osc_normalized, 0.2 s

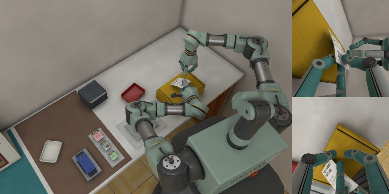R 554 -196 135, 0 0 -100, -97 -22 0, 20, tips 0 -18 147, 15 9 146, -15 9 146. L 475 -137 136, 86 -30 -41, 47 18 86, 0, tips 0 12 145, 5 0 146, -6 -1 146. Base. Camera -135 411 1195, 50 -26 -83, -45 -89 0

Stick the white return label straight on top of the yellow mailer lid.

[-0.001, -0.002, 0.000, 0.000, 0.000, 0.000, 0.71, 0.000, 0.000, 0.000, 0.000, 0.000, 0.000, 0.000, 0.000, 0.000, -0.008, -0.030, -0.080, 0.000, 0.000, 0.000, 1.00, 0.000, 0.000, 0.000, 0.000, 0.000, 0.000, 0.000, 0.000, 0.000, 0.000, 0.000, 0.000]
